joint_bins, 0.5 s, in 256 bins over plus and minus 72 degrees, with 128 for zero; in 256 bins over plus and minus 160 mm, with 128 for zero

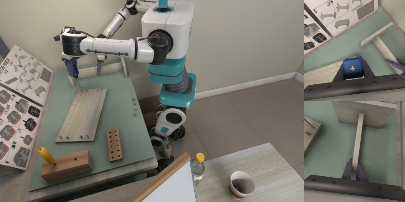R joints 93 20 -127 76 -89 37 30, 596 -104 799, 30 18 -94, 50 -87 0, 16. L joints 101 22 -109 78 87 -68 62, 613 122 946, 31 2 -95, 8 -100 0, 42. Torso joints 377. Base. Camera -105 863 1534, 20 -69 -69, -97 -25 -4

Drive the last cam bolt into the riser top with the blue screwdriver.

128 128 128 128 128 128 128 0 129 128 128 128 128 127 128 64 128 128 128 128
